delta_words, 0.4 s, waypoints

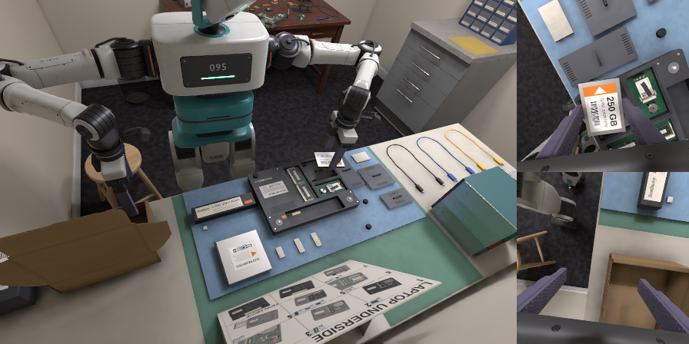R -309 654 430, 0 100 0, 37 0 -93, 128. L 325 682 639, 0 100 0, 8 0 -100, 69. Base. Camera 1631, 7 77 63, 100 -9 0

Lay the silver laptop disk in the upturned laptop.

R left 1 away 1 ccw 1 L left 27 down 17 near 14 ccw 16 close 5 B500500500
